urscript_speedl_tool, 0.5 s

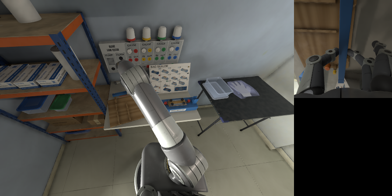R -180 722 643, 0 100 0, -29 0 96, 18, tips 0 -22 174, 30 95 176, 0 20 177, -30 99 175. Base. Camera 1682, 0 79 61, 100 0 0

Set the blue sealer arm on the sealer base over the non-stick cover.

speedl(in_tool([-0.179, -0.097, -0.068, 0.01, 0.00, 0.08]), a=5)
rq_move(249)
set_thumb([0.000, 0.000, 0.000])
set_index([0.000, 0.000, 0.000])
set_middle([0.000, 0.000, 0.000])
set_ring([0.000, 0.000, 0.000])
set_base([0.000, 0.000, 0.000])
